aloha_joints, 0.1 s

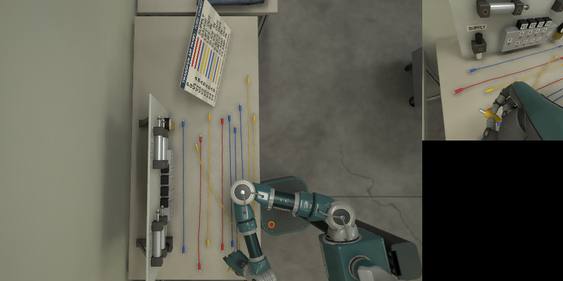R joints 81 26 -84 122 -125 104 -26, 468 34 165, 17 44 -88, 57 -77 -27, 1, tips 19 35 107, 19 56 109, 6 45 63, -10 42 57, -21 38 54. Torso joints 728. Camera 467 -437 1320, -1 -7 -100, -98 18 0
[1.415, 0.451, -1.473, 2.128, -2.175, 1.821, -0.446, 0.01, 0.019, 0.035, 0.107, 0.019, 0.056, 0.109, 0.006, 0.045, 0.063, -0.010, 0.042, 0.057, -0.021, 0.038, 0.054, 0.728]

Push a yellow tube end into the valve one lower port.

[1.448, 0.560, -1.529, 2.151, -2.135, 1.748, -0.333, 0.00, 0.021, 0.057, 0.091, 0.024, 0.034, 0.092, 0.006, 0.044, 0.064, -0.011, 0.042, 0.056, -0.020, 0.039, 0.054, 0.729]
